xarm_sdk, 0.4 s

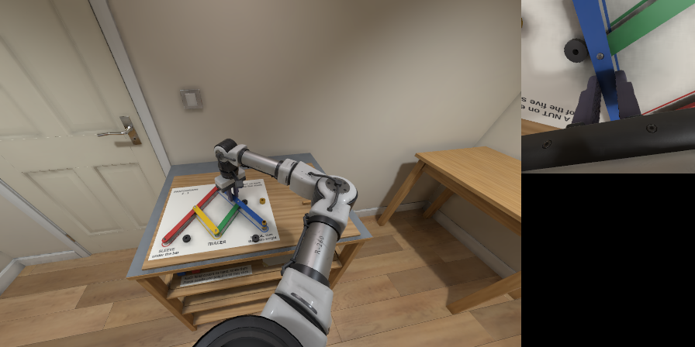R 778 15 847, 0 0 -100, -57 82 -1, 19. Base. Camera 255 -14 1373, 77 -13 -62, -16 -99 0
arm.set_servo_cartesian([777.9, 15.3, 847.4, -179.7, 0.0, -145.4])
arm.set_gripper_position(147)
base.move(0.0, 0.0, 0.0)

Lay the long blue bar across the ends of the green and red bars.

arm.set_servo_cartesian([778.0, 14.7, 845.2, -179.7, 0.0, -145.4])
arm.set_gripper_position(89)
base.move(0.0, 0.2, 0.0)
